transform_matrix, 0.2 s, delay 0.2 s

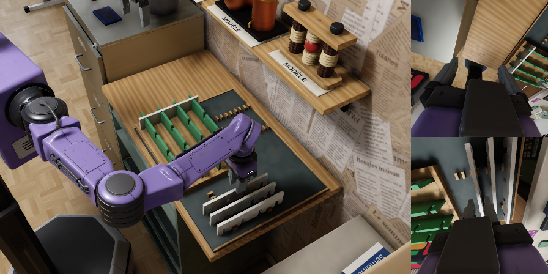R 402 -558 81, 0 0 -100, -23 -97 0, 24. L 537 40 284, 0 0 -100, 0 -100 0, 94. Base. Camera -134 -987 1019, 47 49 -74, 72 -69 0
right matrix: 0.973 -0.231 0.002 0.402 -0.231 -0.973 0.001 -0.558 0.001 -0.001 -1.000 0.081; gripper: 0.024
left matrix: 1.000 -0.001 0.001 0.537 -0.001 -1.000 -0.001 0.040 0.001 0.001 -1.000 0.284; gripper: 0.094
base: 0.000 0.000 0.000

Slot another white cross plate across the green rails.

right matrix: 0.973 -0.231 0.000 0.402 -0.231 -0.973 0.002 -0.557 0.000 -0.002 -1.000 0.069
left matrix: 1.000 0.000 0.001 0.537 0.000 -1.000 -0.001 0.040 0.001 0.001 -1.000 0.284
